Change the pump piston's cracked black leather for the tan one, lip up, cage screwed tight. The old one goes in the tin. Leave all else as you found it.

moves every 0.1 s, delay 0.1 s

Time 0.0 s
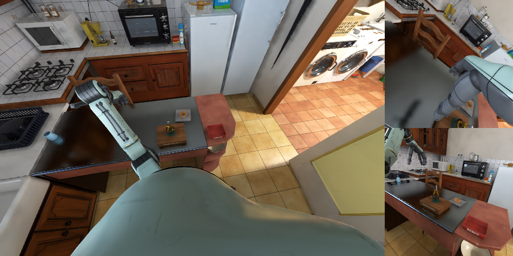C555 R398634369500600500477500597115t519487648i527625649m505626650r484626645e450637296

hold
R507502501500502500500t500503501i500496501m500496500r500496500
R517506502500506500500t500507501i500493501m500493500r500493500
R530510504500511500500t500510501i500491500m500490500r500490500
R541514506500515500500t500511500i500491500m500490500r500490500
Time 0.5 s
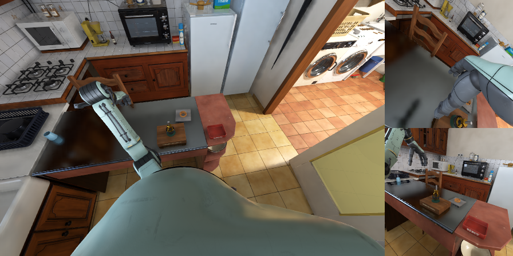C555 R402635370500600500481500598111t520491649i527620650m505622650r484622645e452639296

R547516507500517500500t500510500i500490500m500489500r500490500
R549517507500518500500t500510500i500490500m500489500r500490500
R549517507500518499500t500510500i500490500m500489500r500489500
R549517507500518499500t500511500i500490500m500490500r500489500
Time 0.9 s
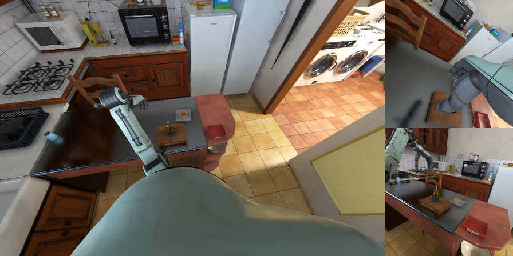C555 R424643373499600500509500600081t520506649i527606650m505606650r484607645e460645293

R549517507500518499500t500510500i500489500m500490500r500489500
R548517507500517499500t500510500i500489500m500489500r500489500
R547517507500517499500t500509500i500494500m500490500r500495500
R546516507500517499500t500507500i500495500m500495500r500495500
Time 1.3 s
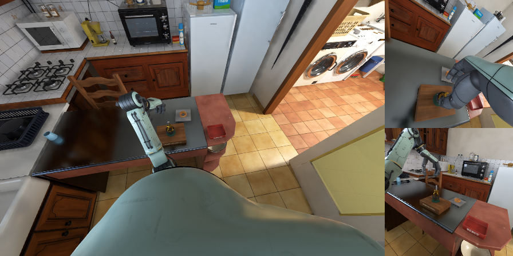C555 R445650376499600500535500594054t520519649i527592650m505592650r484593645e469650291

R537513505500514499500t500502500i500496500m500497500r500496500
R524508503500509500500t500499500i500499500m500499500
R513504502500505500500t500506499i500495499m500497499
Rt500501500i500499500m500499500
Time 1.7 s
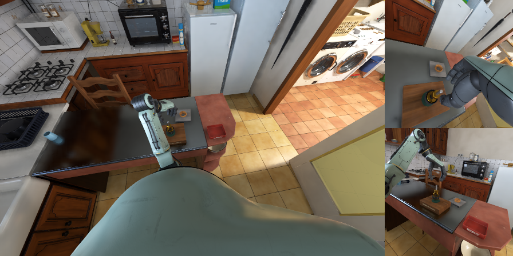C555 R459655378499600500552500586047t520522649i527589650m505588650r484589645e475652290

R501500500500500499500t500504500i500497500m500499500
R500500500t500499500i500501500m500501500
Ri500501500
hold
hold
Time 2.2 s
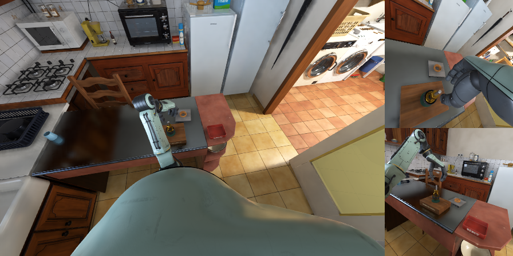C555 R460655378500600500552500585043t520525649i527587650m505588649r484588645e476652290

R498505500500502500500
R496512500500506500500
R496521500500508500500
R498528500500509500500
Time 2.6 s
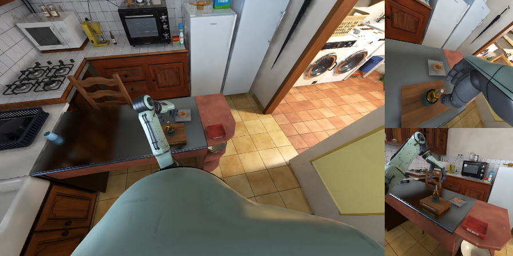C555 R459658378500600500556500583044t520525648i527587650m505588649r484588645e475653289

R500531500500510500500
R500531500500510500500
R500527500500508500500
R500522500500506500500
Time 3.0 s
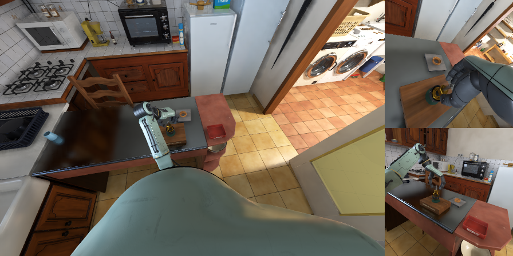C555 R459672378500600500568500573044t520525648i527587650m505588649r484588645e476654286

R500515500500505500500
R500509499
R500504500501501500500
hold
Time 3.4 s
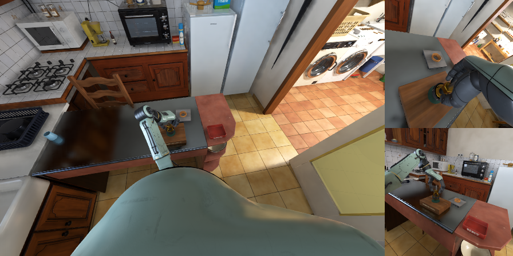C555 R459678378500600500573500569044t520525648i527587650m505588649r484588645e476655284

R500500500
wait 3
Rt500504500i500496500m500497500r500496500
Rt500505500i500495500m500496500r500495500
Ri500495500m500496500r500495500
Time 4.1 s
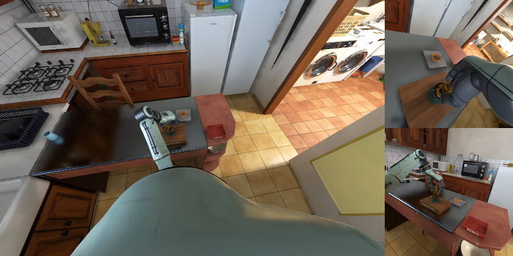C555 R459678378500600500573500569040t520527648i527585650m505586649r484586645e476655284

Rt500504500i500495500m500496500r500495500
Rt500503500i500495500m500496500r500495500
Rt500503500i500495500m500496500r500495500
Rt500504500i500495500m500496500r500495500
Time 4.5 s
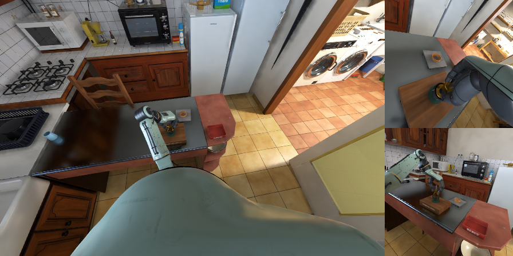C555 R459678378500600500573500569030t520531649i527579650m505582649r484580645e476655284

Ri500499500m500496500r500495500
Rt500499500m500496500r500495500
Rt500501499i500497499m500501500
Rt501518496i500488497m500497499
